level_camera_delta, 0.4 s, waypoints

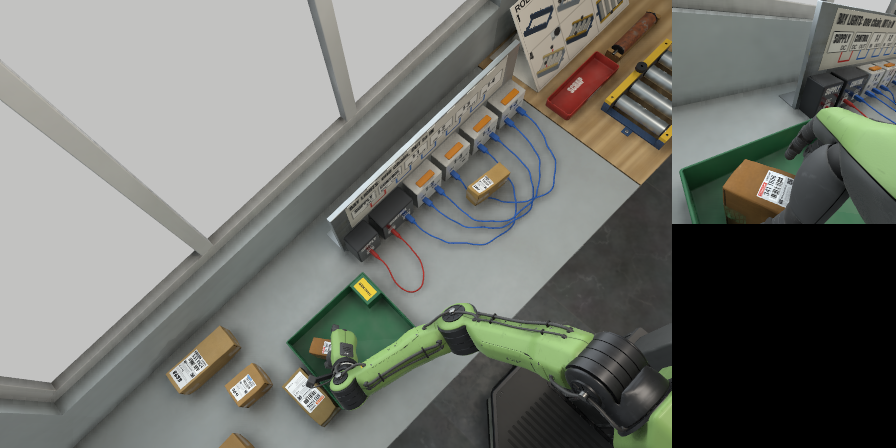R -243 1513 208, -38 92 7, 18 -1 98, 50, tips 15 2 124, 15 91 125, 7 44 74, -10 40 66. Base. Camera 1621, -14 93 33, 99 15 0

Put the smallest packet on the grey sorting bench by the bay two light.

R499518495497501500501t500499500i500500500m500500500r500500499 B500500500
